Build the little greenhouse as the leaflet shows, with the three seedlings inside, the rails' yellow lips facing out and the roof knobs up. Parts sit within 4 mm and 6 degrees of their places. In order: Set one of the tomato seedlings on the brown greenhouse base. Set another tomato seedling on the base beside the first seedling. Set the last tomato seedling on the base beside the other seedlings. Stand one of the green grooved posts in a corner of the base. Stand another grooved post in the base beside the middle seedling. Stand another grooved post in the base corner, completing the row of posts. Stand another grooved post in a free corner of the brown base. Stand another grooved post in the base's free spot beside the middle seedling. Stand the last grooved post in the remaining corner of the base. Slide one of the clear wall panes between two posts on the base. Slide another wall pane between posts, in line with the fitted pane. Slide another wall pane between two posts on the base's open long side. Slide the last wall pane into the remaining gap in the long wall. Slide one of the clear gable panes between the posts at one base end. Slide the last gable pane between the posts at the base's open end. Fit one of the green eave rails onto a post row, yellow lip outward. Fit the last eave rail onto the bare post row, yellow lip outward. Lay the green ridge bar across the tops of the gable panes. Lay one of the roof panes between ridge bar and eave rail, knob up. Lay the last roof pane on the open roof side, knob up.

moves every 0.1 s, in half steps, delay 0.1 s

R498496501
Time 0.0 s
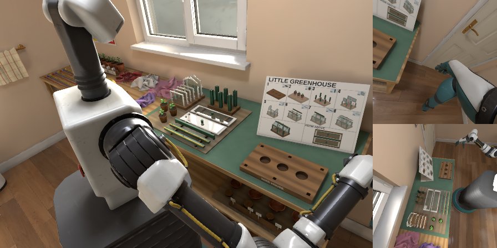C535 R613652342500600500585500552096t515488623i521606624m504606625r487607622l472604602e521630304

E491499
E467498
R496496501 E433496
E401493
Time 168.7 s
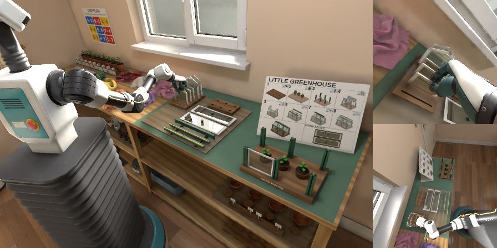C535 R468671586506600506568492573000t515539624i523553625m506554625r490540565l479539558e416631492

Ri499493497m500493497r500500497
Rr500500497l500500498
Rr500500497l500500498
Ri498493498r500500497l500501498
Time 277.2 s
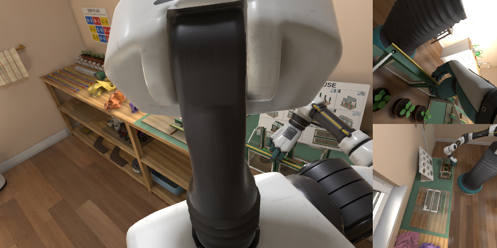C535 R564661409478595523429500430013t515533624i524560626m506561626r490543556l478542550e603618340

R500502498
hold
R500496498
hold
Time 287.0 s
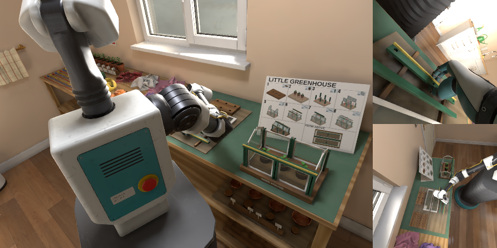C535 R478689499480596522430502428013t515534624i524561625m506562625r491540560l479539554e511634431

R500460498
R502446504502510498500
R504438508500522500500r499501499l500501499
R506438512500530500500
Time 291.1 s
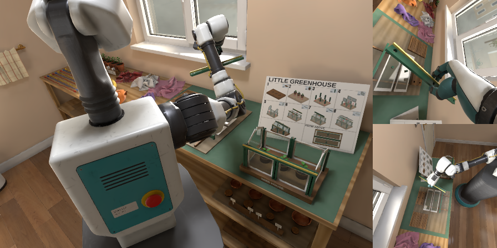C535 R534605504529595507464504593013t515533624i524561625m506562625r490542556l478542551e531613424

B462495427
B463495428
B465496434
B469496442
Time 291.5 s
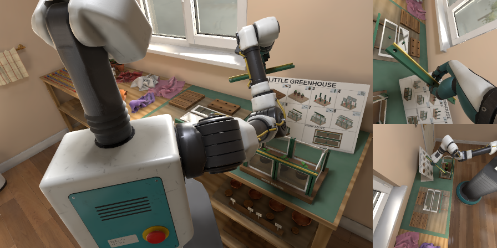C535 R573605469530595501485504599013t515533624i524561625m506562625r490542556l478542551e552613391

B476496453
B482497465
B490499480
hold
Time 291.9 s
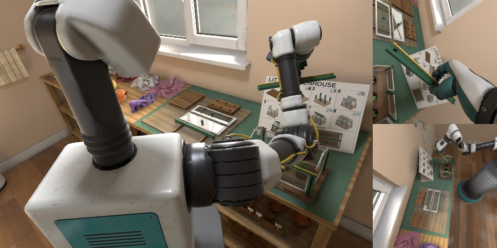C535 R590604446530595498496504600013t515533624i524561625m506562625r490542556l478542551e561613373

hold
hold
hold
hold
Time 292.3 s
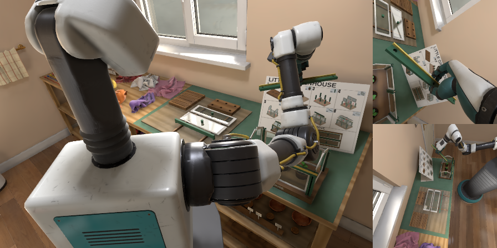C535 R590605448530595497496504600013t515533624i524561625m506562625r490542556l478542551e561613373

hold
hold
hold
R497516495500508500500
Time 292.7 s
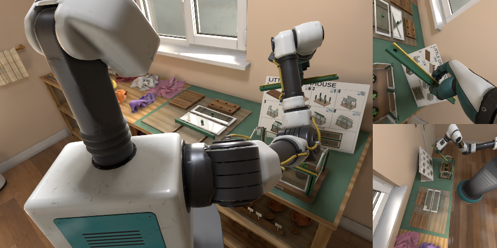C535 R590605447530595497496504600013t515533624i524561625m506562625r490542556l478542551e561613373

R497536490502518499500
R497554486502528499500
R496564484502532499500
R496572484501534502500
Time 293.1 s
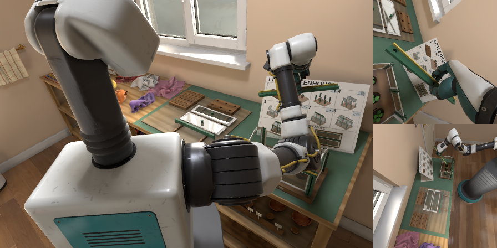C535 R590616445529595493514503599013t515533624i524561625m506562625r490542556l478542551e560621367

R496574484503536501500
R496574484502536499500
R496576484502536499500i498490497r500501500
R496576484500536500500
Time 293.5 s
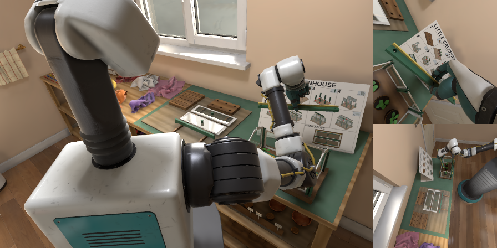C535 R590633442526596487540502592013t515533624i524561625m506562625r490542556l478542551e555631362

R496574484500534500500
R496570484502534499500
R498566483502532499500
R497552486502526499500
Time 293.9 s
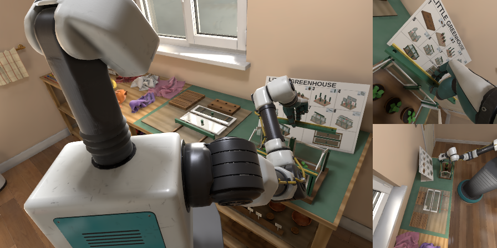C535 R589649439522596482561501579013t515533624i524561625m506562625r490543556l478542551e549638358

R497538490500520500500
R497520495
hold
hold
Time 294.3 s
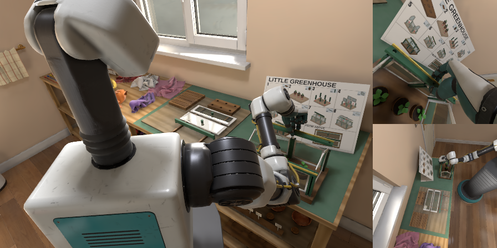C535 R589655438520596480568502573013t515533624i524561625m506562625r490543556l478542551e546640358

hold
R499496498502502499500
hold
R499500498503502501500
R499504498
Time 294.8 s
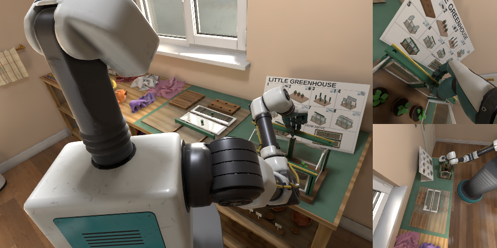C535 R589655438519596481569501572013t515533624i524561625m506562625r490543556l478542551e546640357

R499506498
R496506497
R496506497
R499506498
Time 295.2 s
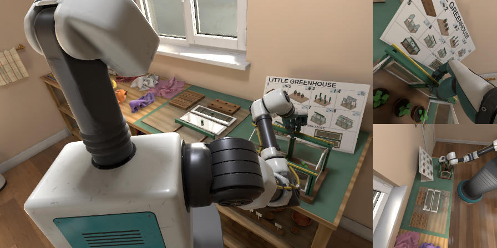C535 R589658438519596481569501572013t515533624i524561625m506562625r490543556l478542551e546641357

R499506498
R497506499
R496506497
R498506496
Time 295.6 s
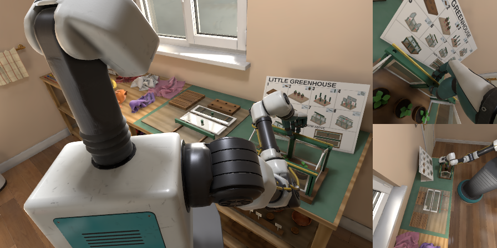C535 R589660438519596481569501572013t515533624i524561625m506562625r490543556l478542551e546641356

R499506498
R497504499
R497502499
hold
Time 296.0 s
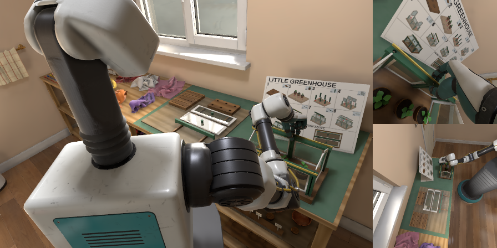C535 R589661438519596481569501572013t515533624i524561625m506562625r490543556l478542551e546642356

hold
Rt501511497i499493498m500495498
Rt500504499i500498499m500498499
Rt500499500i500501500m500501500
Rt500497500i500503500m500503500
Rt500495500i500505500m500505500
Rt500493500i500507500m500507500r500499502l500498504
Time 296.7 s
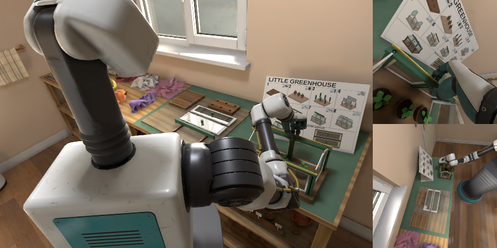C535 R589662438519596481569501572017t515531624i524563625m507563625r490543556l478542551e546642356

Rt500495500i500505500m500504500r500498506l500499503
Rm500502501r500499504l501498506
R496492497l501499504
R496472497r500500502l500500503
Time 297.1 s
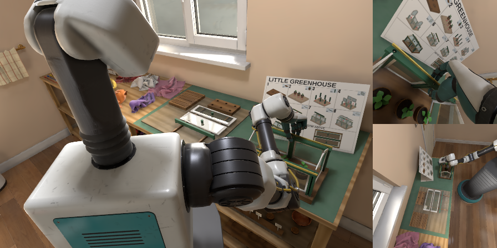C535 R589662438519596481569501572029t515525624i524569625m507569625r490541561l478540555e546642356

R497452504i500499500m500499500r500499505l500500503
R499448528503504501500t501505499i500498499m500497499l500500502
R500460555505508504500t500503500i500497500m500497500
R498472572506510506500t501505499m500497499
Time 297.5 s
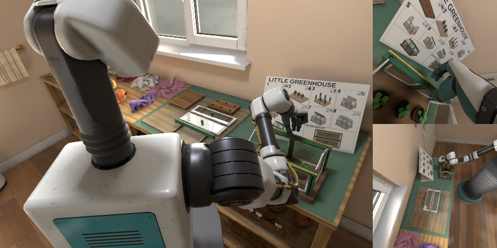C535 R589654440519596482570500572028t515526624i524568625m507568625r490540565l479539559e545639360

R499482578507510505500t501510498i499495499m499495498r500500497l500500498
R500488566506508503500t500501500i499500500m500499500r499500500l501500500
R499490548505506502500t500504500i500498500m500497500r500500499l501500499
R499492523t499494502i501502501m500502502r500500502l500500501
